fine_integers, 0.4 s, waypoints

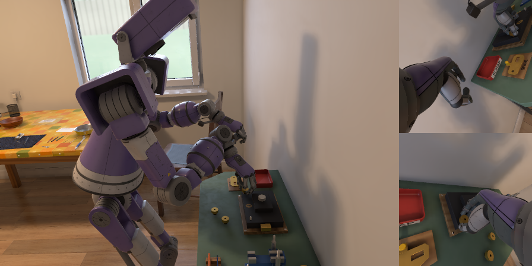R 406 -25 60, 0 0 -100, 69 -73 0, 20, tips 15 30 125, 24 65 126, 6 65 126, -10 40 66. L 418 238 125, 34 4 -94, -77 59 -25, 9, tips 17 -30 106, 18 -64 107, 6 -44 74, -10 -40 66. Base. Camera 266 -961 686, -2 92 -38, 100 -1 -6
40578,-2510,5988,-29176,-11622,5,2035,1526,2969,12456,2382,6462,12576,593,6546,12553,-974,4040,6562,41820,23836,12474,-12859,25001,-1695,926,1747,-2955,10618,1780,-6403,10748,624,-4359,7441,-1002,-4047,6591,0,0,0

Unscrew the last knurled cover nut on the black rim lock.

40571,-2650,5903,-25502,-18364,18,280,1578,4072,12078,2274,5629,12351,625,5776,12310,-973,4044,6034,41808,23845,12473,-12858,25001,-1696,947,1750,-2937,10625,1773,-6415,10753,616,-4367,7416,-1001,-4034,6603,3,1,-1
